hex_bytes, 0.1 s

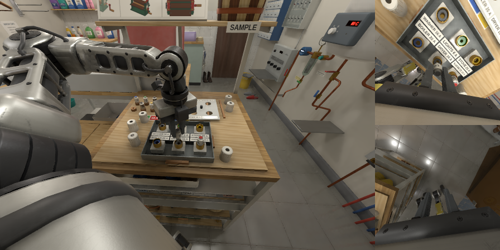R 441 253 36, 0 100 0, 62 0 -78, 32. L -32 289 295, 0 100 0, 86 0 51, 21. Base. Head 38 41. Camera 398, 0 66 75, 100 0 0

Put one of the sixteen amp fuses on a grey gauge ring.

800800800800800800B607FF7FE80A800800800FFF800800800800800
